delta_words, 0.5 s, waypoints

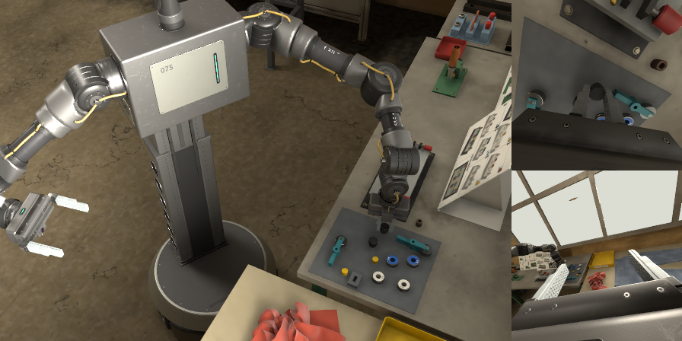R -447 972 750, 96 7 -26, -27 5 -96, 110. L 324 1390 1046, 0 100 0, 97 0 -25, 25. Camera 1435, -3 73 68, 100 5 0

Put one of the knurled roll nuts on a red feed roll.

R up 1 away 1 L right 30 up 70 away 90 ccw 31 close 25
